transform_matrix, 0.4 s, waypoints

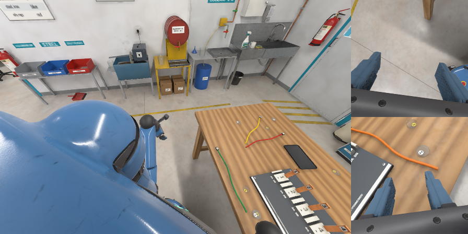R 270 -349 93, 0 -73 -69, -100 0 0, 52. L 374 429 135, 42 12 -90, -32 -91 -27, 94. Base. Head 42 47. Camera 90 53 772, 51 45 -73, 66 -75 0
right matrix: -0.003 -1.000 0.001 0.270 -0.686 0.001 -0.727 -0.349 0.727 -0.002 -0.686 0.093; gripper: 0.052
left matrix: 0.847 -0.324 0.422 0.374 -0.405 -0.907 0.117 0.429 0.345 -0.270 -0.899 0.135; gripper: 0.094
base: 0.000 0.000 0.000
head: 0.725 0.819

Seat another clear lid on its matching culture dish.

right matrix: -0.206 -0.953 -0.224 0.250 -0.644 0.304 -0.702 -0.411 0.737 0.000 -0.676 0.077
